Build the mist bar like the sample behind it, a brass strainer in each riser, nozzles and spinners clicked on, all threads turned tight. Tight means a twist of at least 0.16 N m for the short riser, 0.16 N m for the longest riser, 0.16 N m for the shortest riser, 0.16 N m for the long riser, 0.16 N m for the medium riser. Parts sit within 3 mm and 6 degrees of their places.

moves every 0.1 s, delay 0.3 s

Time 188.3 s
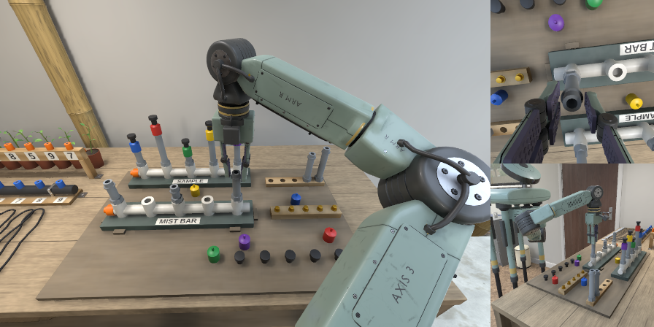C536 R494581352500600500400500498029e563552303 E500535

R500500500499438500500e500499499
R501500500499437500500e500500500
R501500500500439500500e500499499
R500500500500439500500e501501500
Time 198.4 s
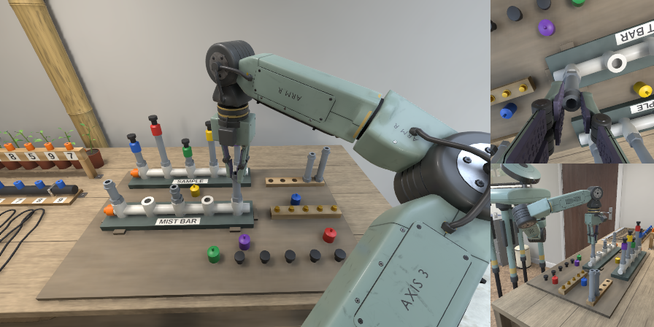C536 R494582352500600500414500552019e562544298 E500535

R500500500500516500500
hold
R500500500500496500500
R500500500500477500500e503513508
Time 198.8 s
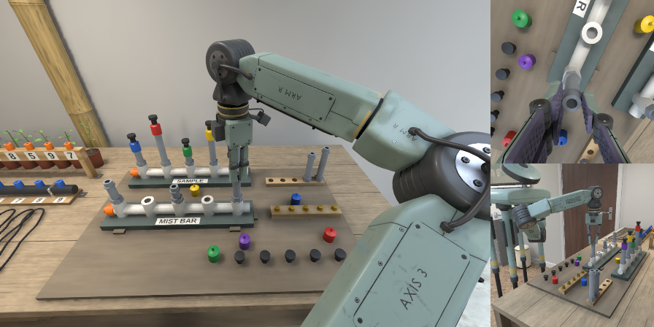C536 R494581352500600500462500592025e562544298 E500535

R500500500500456500500
R500501500500446500500
R500501500500443500500e500513508
R500500500500443500500e499505504
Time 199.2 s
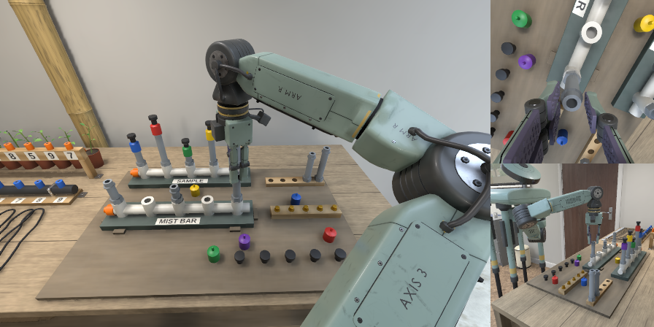C536 R494581352500600500453500588029e562546299 E500535

R499499499500443500500e499500501
R499500499500443500500e500503502
R500500500500443499500e500502501
R500500500500442499500e500499500
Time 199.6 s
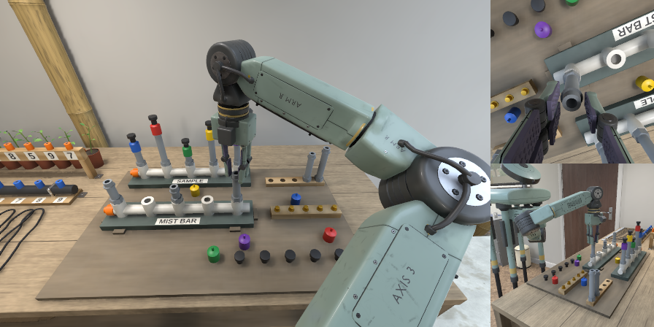C536 R494582352500600500404500528029e563552302 E500535

R500500500500443500500e500501501
R501500500499443500500e501500499
R501500500499443500500e500501500
R500500500500444500500e500499499
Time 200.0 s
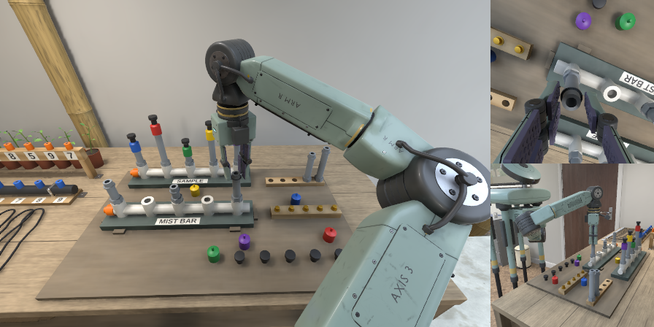C536 R494582352500600500414501449029e563552303 E500535

R500500500500443500500e500497498
R500500500500443500500e500500500
R500500500500443500500e500499499
R500500500500442500500e500501501
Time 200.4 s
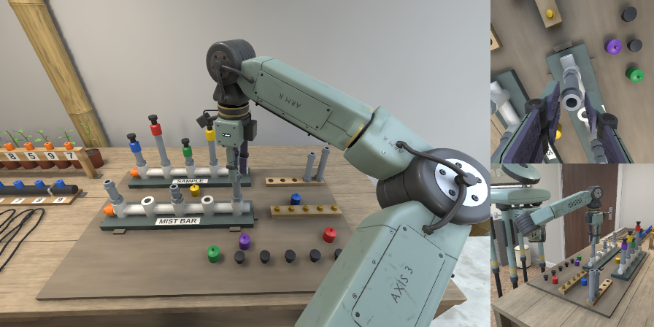C536 R494581352500600500478500402029e563552303 E500535

R501500500500444500500e500500500
R500500500500443500500e500499499
R500500500500443500500e500501501
R500500500500444499500e500499500
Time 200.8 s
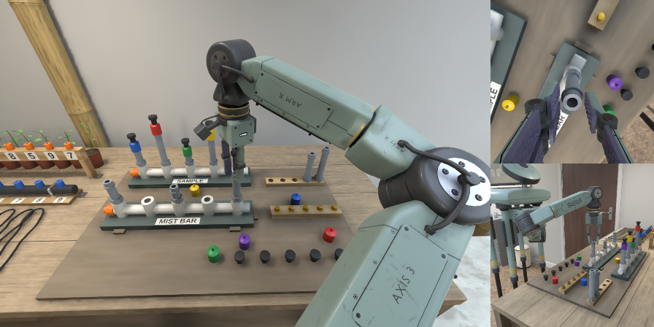C536 R494582352500600500557500418029e563552302 E500535

R500500500500444499500e500500500
R500500500500444500500e500499499
R500500501500446500500
R500500501500465500500
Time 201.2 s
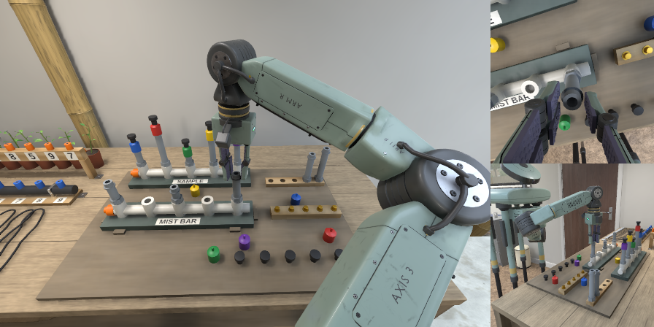C536 R494582352500600500599500485029e563552302 E500535

R500501500500486500500
hold
hold
R500500500500500500480
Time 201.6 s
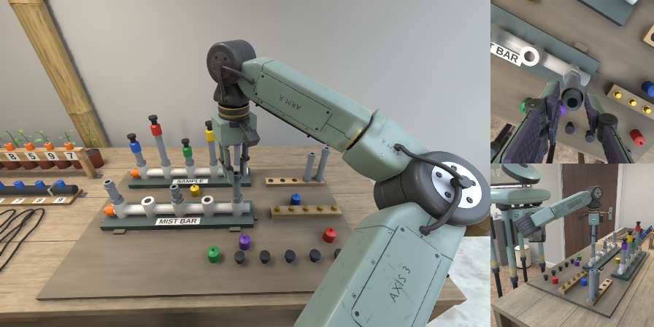C536 R494582352500600500586500551029e563555304 E500535

hold
hold
hold
hold
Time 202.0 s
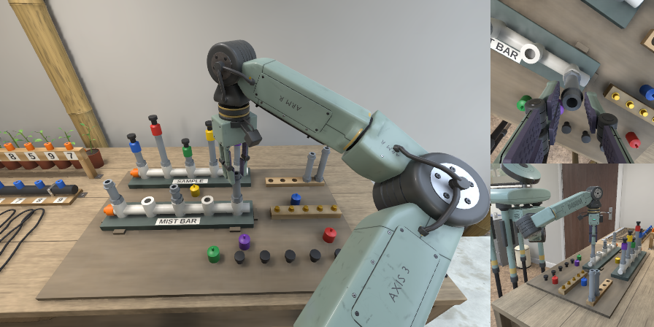C536 R494582352500600500585500553027e563555304 E500535

hold
hold
hold
R499499500500504500500
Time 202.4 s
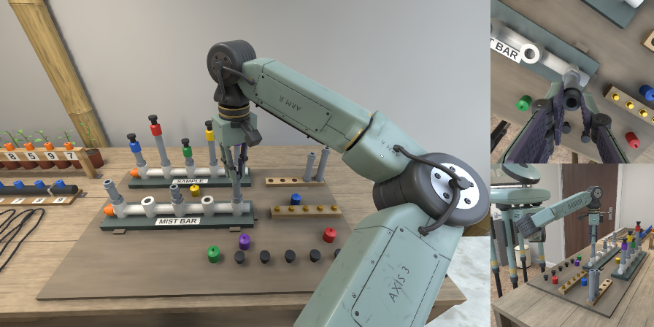C536 R494582352500600500584500553019e563555304 E500535

R499499500500524500500e500487492
R500499500500545500500
R500500500500557500500
R499500500500558500500
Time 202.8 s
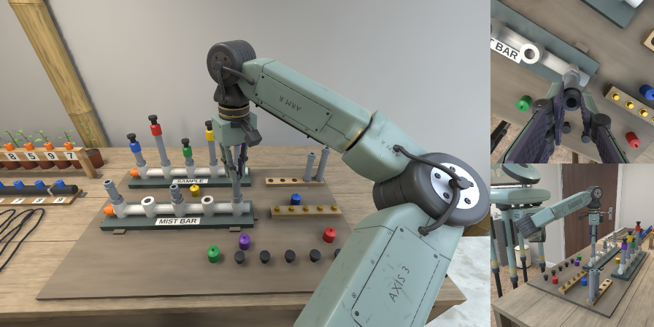C536 R494582352500600500585500552018e563555304 E500535

R499500500500557500500e498485491
R499500500500557500500e499491494
R500500500500559500500e500496497
R500500500501558500500e501502501
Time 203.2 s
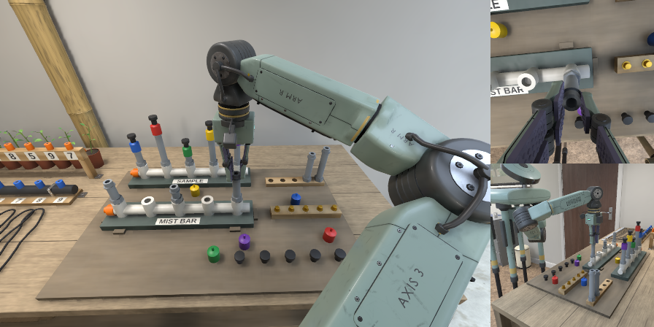C536 R494582352500600500598500482018e563546298 E500535

R499500500501558500500e500501500
R499500500501557500500e500499499
R500500500501558500500e501502501
R500500500501558500500e501500500
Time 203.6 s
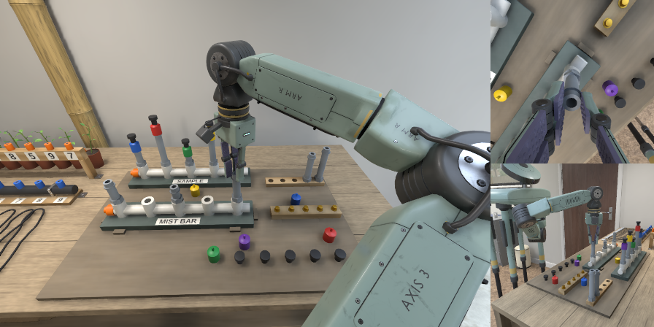C536 R494582352500600500553500415018e562544297 E500535

R500500500501558500500e500499499
R500500500501558500500e500499499
R500500500501557500500e500499499
R500500500501559500500e500499499
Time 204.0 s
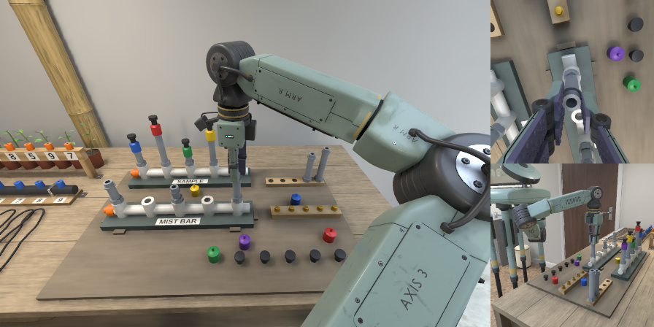C536 R494582352500600500473500404018e562544297 E500535

R500500500500558500500e499500500
R500500500500558500500e499500500
R500500500500558500500e499500501
R500500500500559500500e500500501
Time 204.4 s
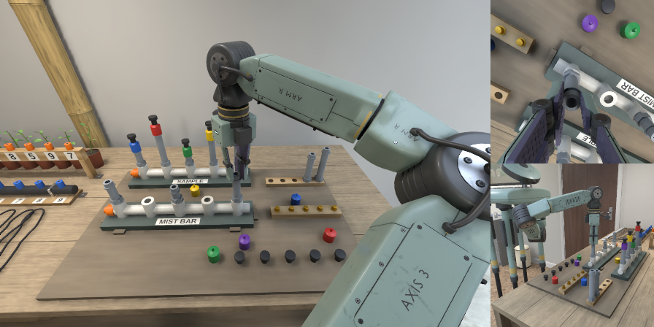C536 R494582352500600500410500456018e562544297 E500535

R500500500500558500500e499497499
R500500500500559500500e499499500
R500500500500558500500e500502502
R500499500500556500500e500499500
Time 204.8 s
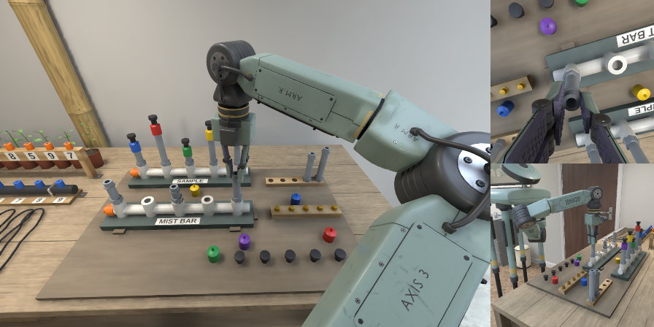C536 R494582352500600500407500535018e562544297 E500535

R500499500500547500500e499497498
R500499500500533500500e500503502
R499499500500519500500
hold
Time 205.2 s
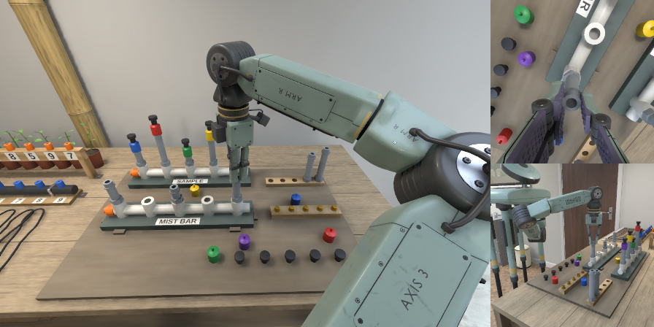C536 R494582352500600500463500593019e562544297 E500535

hold
hold
R500500500500501500513
hold
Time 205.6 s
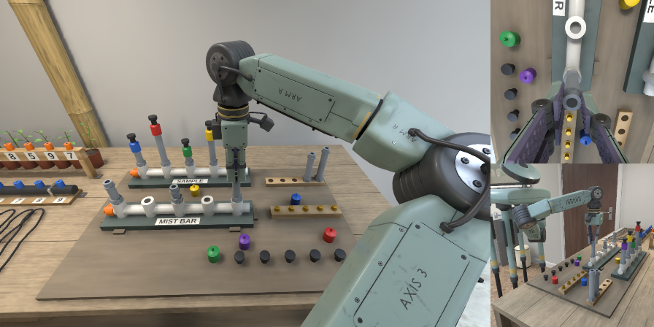C536 R494582352500600500492500600018e562544298 E500535

hold
hold
hold
hold
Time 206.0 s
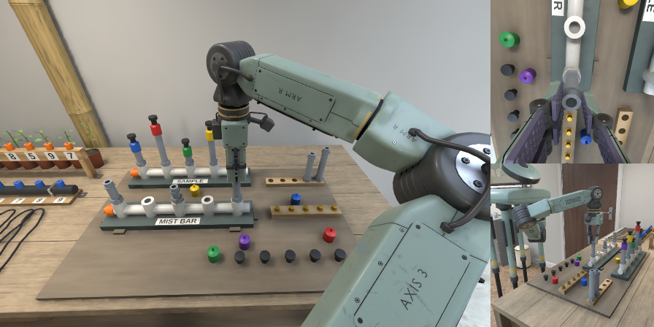C536 R494582352500600500492500600024e562544297 E500535

R500496500
R500490500
R503484502500497500504e498499501
R510480507500491500500
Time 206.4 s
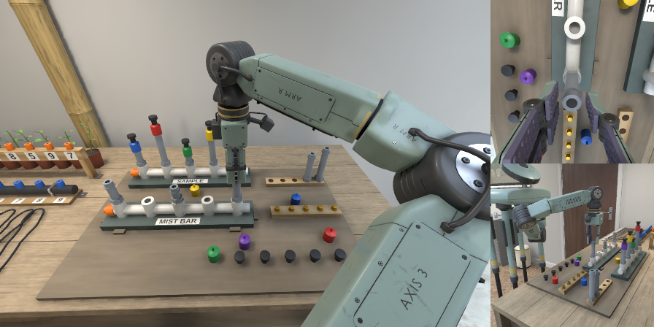C536 R494582352500600500493500600031e562544297 E500535

R520483512500480500500
R528489517500467500500
R532496519500457500500
R531501519500453500500e506511501
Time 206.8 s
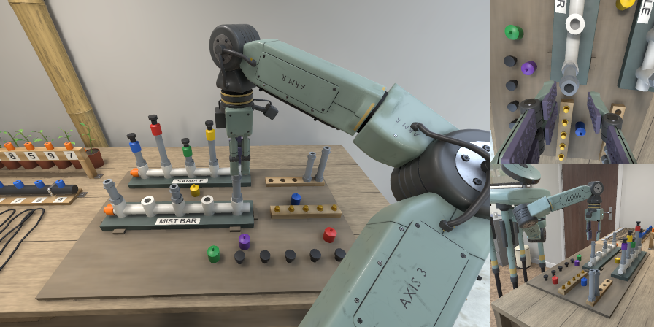C536 R497575354500600500484500599035e561543298 E500535

R528503517500452500500e505505498
R525503515500452499500e504500496
R523504514500452499500e503502498
R523504514501452500500e502500498
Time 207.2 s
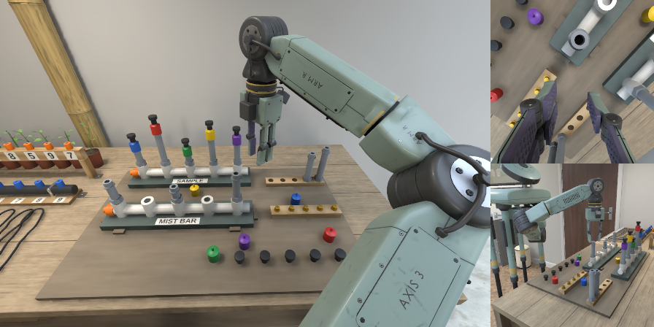C536 R510573361500600500430500571035e564549299 E500535

R523504514500452500500e502502498
R523504514500452500500e501499498
R522505514501452500500e502504501
R523505514501452500500e502504501
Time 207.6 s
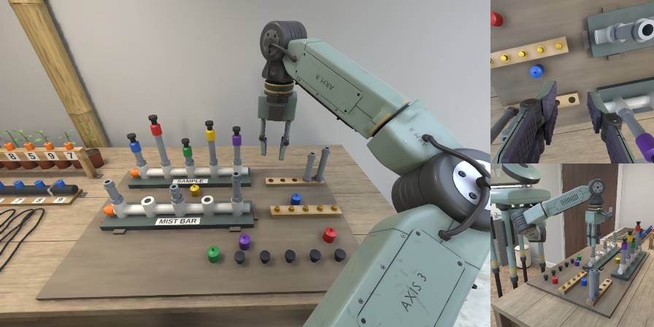C536 R521575368500600500400500502035e565550298 E500535

R524505514500451499500e500502501
R524505514500451499500e499503503
R525505516500452500500e499506504
R529507518500452500500e498501503
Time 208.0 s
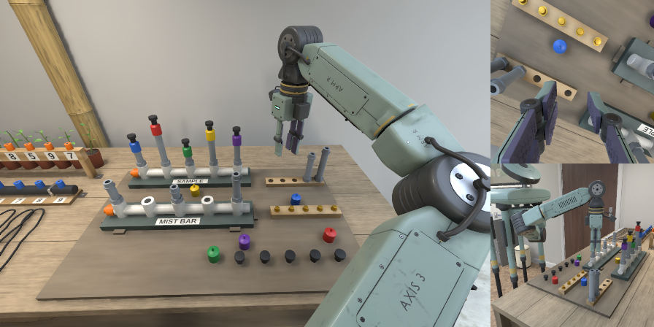C536 R529577373500600500417499444035e566552299 E500535

R532507519501456500500e497500505
R535508521501460499500
R531509519500473500500
R526508516500486500500
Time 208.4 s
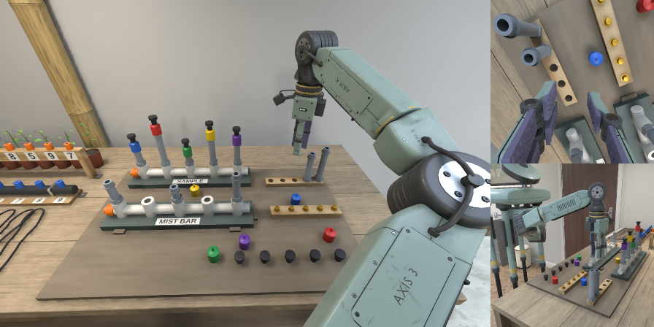C536 R541580380500600499471499404035e565553300 E500535

R517507510
R507507505501500499500
R502506501
R500503500
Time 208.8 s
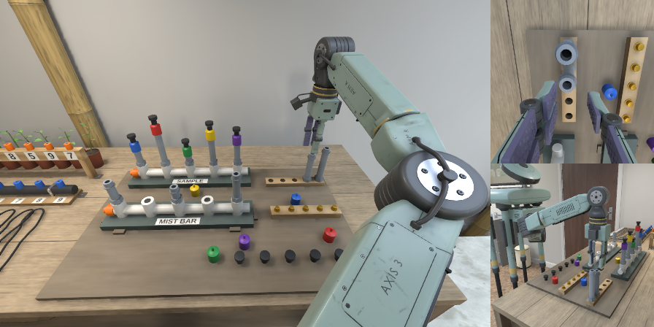C536 R553583388499600499503499400035e563555304 E500535

hold
hold
R500506501
R500512501
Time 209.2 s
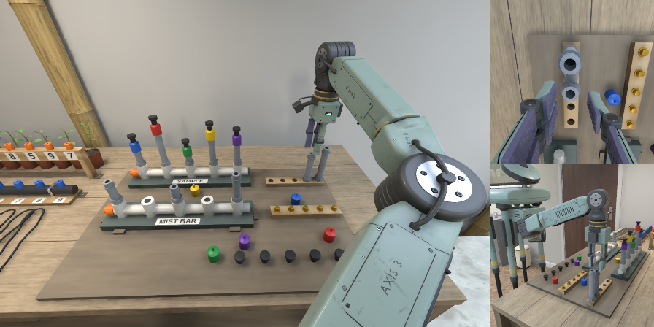C536 R554585388500600500503500400035e563556304 E500535

R500514501
R500512500
R500507500
hold
hold
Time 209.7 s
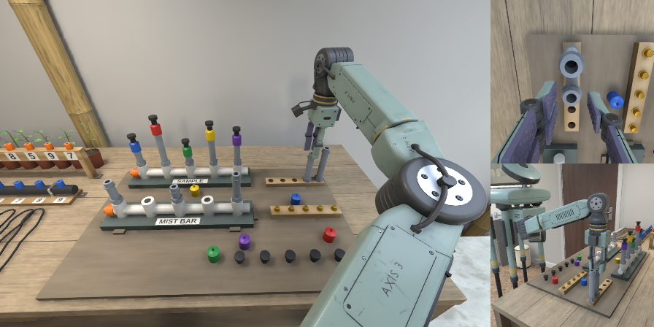C536 R554588389500600500503500400035e564558304 E500535

R500500500500500500480
hold
hold
hold
hold
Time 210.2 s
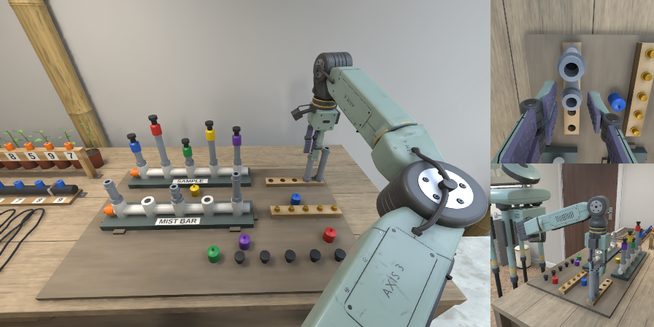C536 R554590389500600500503500400035e565559304 E500535

hold
hold
R500500500500500500496
hold
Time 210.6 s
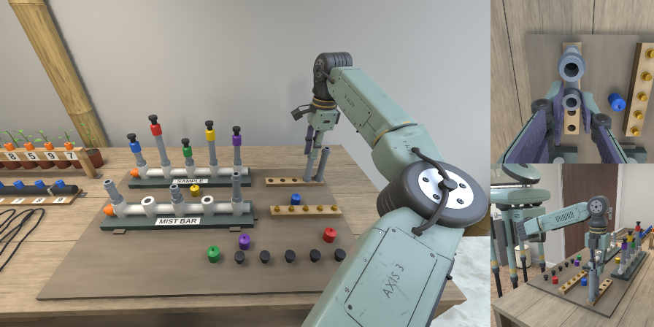C536 R554590389500600500503500400019e565559304 E500535

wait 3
R500494500
R499486500
R496474499500497500500
R490467498500493500500
R474466494500484500500
R457469489500473500500
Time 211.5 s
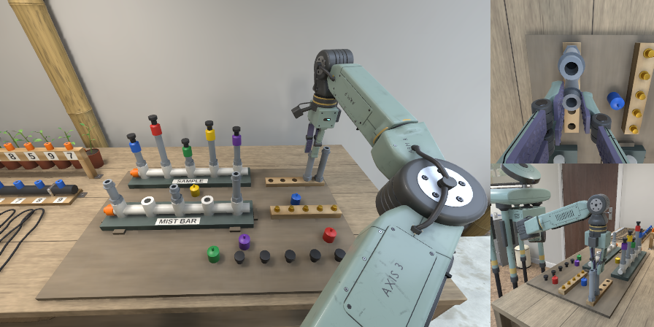C536 R554588389500600500503500400019e564557304 E500535

R445478486500462499500
R442486485499456500500
R440493486499452500500
R443496486499452501500
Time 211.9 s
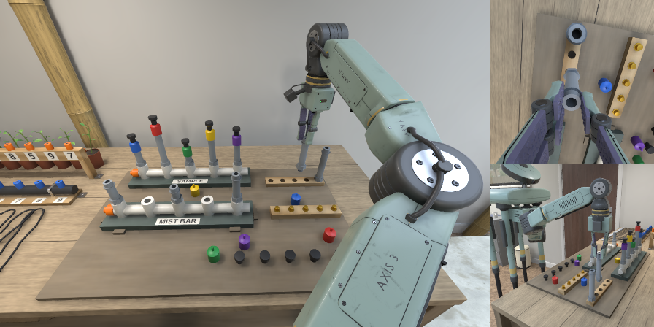C536 R543574386500600501526501403019e560551305 E500535

R445498485499451501500e490500509
R446499484500452501500e488499511
R444499482500452500500e486500511
R444499480500453500500e484500513
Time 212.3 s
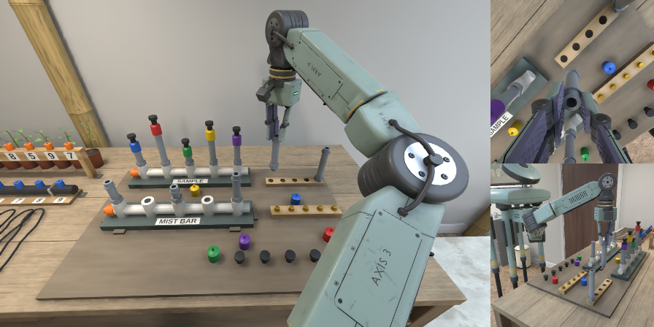C536 R520570380501600500579499439019e556550308 E500535

R444499474499454500500e484500512
R446499467499458501500e486500511
R455499462499468501500
R468500462500480501500
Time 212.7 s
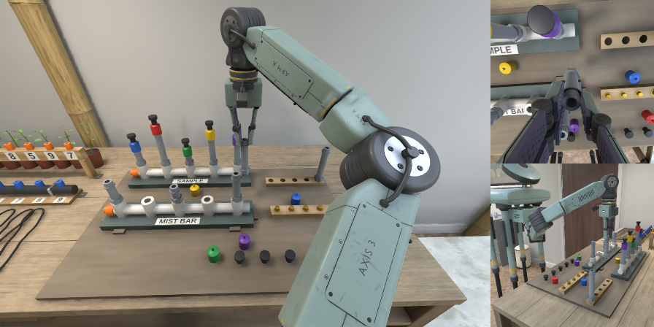C536 R496570373501600501600499504019e550549312 E500535

R478502468499489500500
R485504477499496500500
R493505489
R498506496
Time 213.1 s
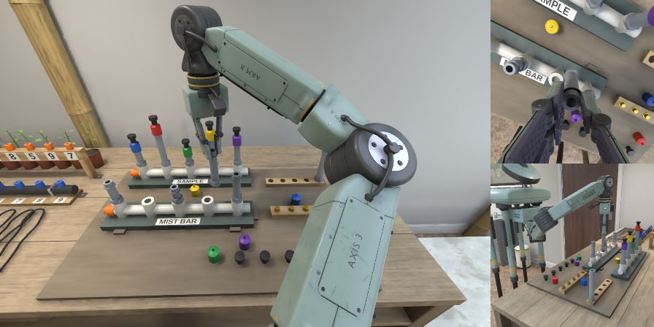C536 R476570356500600501586499552019e546550316 E500535

R500504500
R500502500
hold
hold
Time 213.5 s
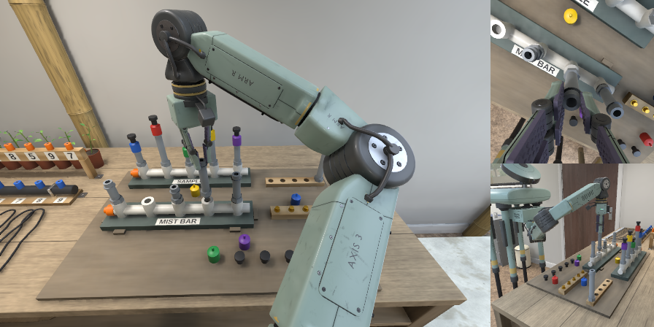C536 R474572351500600500585500553019e546550316 E500535

R500503500
R500506500
R500508500
R501508500
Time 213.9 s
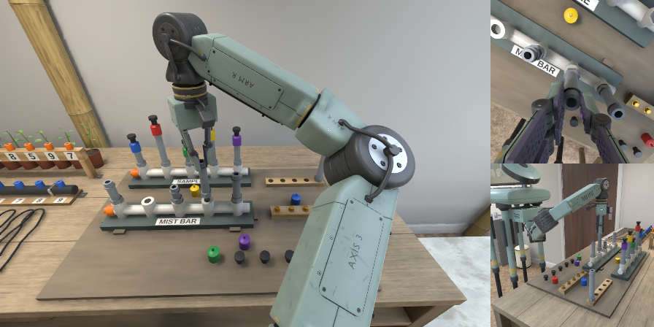C536 R474572351500600500585500553019e547551316 E500535

R501506500
R500505500
hold
hold
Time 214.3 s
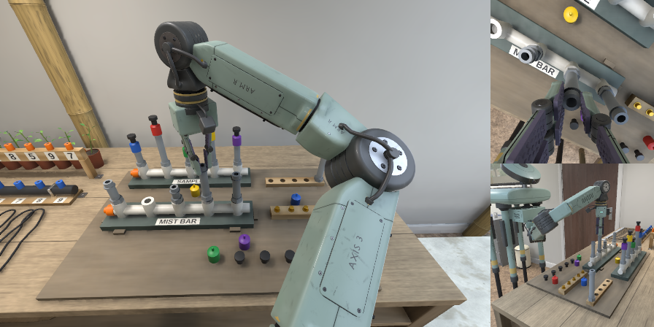C536 R474575351500600500585500552019e547552316 E500535

R500502500500525500500
R500502499500550501500
R500502499500562500500e504474481
R499502499500561500500
R499502499500563500500e501482487
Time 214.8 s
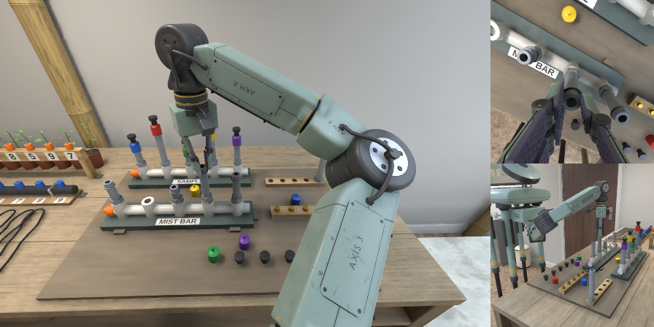C536 R474576351500600500591500542019e548551315 E500535

R499502499500563500500e500492494
R499502500500562500500e500497498
R499502500500562500500e500501501
R499502500500562500500e501502501
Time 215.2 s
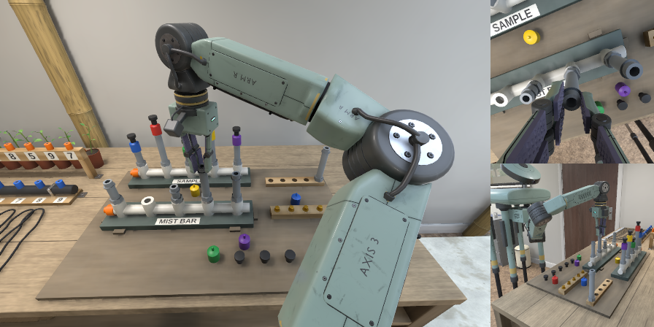C536 R474576351500600500585500447019e549541308 E500535

R499502500500564500500e501502501
R499502500500563500500e501502500
R500502500500564500500e501504502
R500502500500562500500e501503501
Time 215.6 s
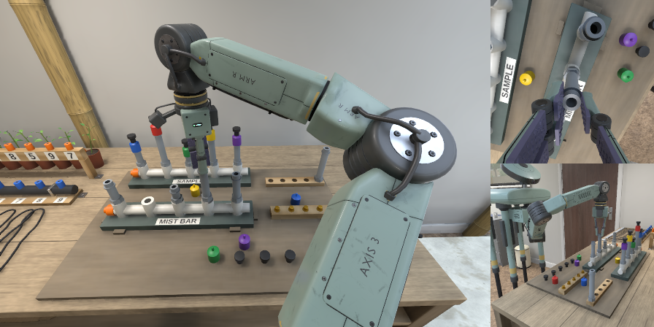C536 R474576351500600500524500403019e549541309 E500535

R499502500500563500500e501499499
R499502500500563500500e500500500
R500502500500563500500e501502501
R500502500500563500500e501500499
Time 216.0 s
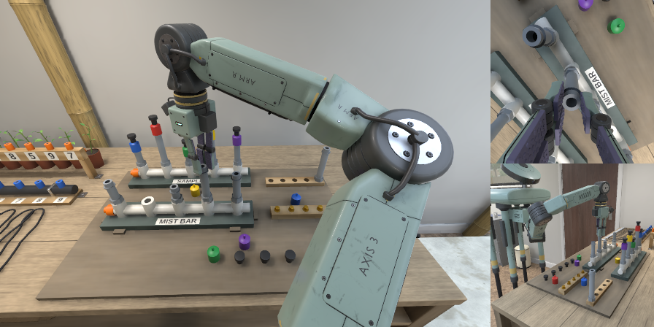C536 R474576351500600500439500421019e549542309 E500535

R500502500500563500500e501500499
R500502500500563500500e501502501
R500502500500562500500e501501500
R500502500500562500500e501499499
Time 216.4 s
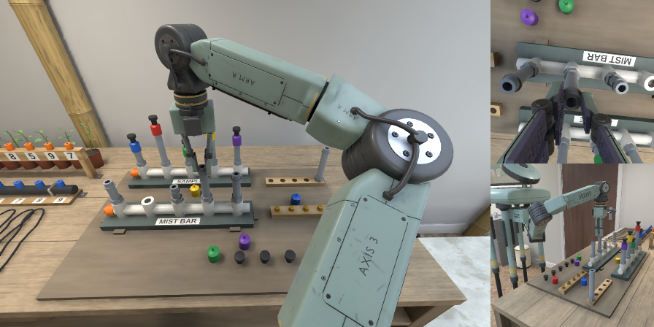C536 R473576351500600500400500497019e549542309 E500535

R500502500500558500510e501504502
R500502499500539500500e501506503
R500502500500515500500
R500500500
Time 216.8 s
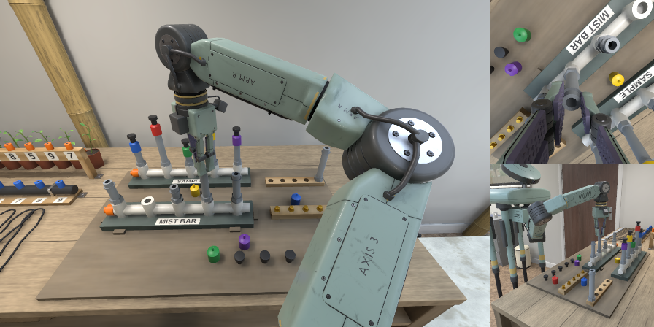C536 R473576351500600500435500576019e549542309 E500535

R500500500500496500500
R499499500500475500500
R499499500500453500500
R500499500500441500500
